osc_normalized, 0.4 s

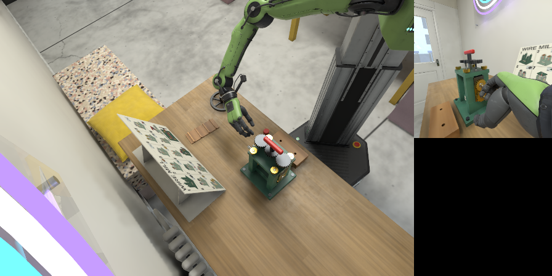R 316 -471 115, 28 65 -70, 95 -7 32, 43, tips 15 18 124, 24 76 125, 6 76 125, -10 41 66. Base. Camera 901 -428 1071, -47 -19 -86, -18 98 -11

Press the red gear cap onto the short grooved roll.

[-0.109, -0.003, -0.106, -0.467, 0.219, 0.333, 0.12, 0.000, 0.000, 0.000, 0.000, 0.000, 0.000, 0.000, 0.000, 0.000, 0.000, 0.000, 0.000, 0.000, 0.000, 0.000]
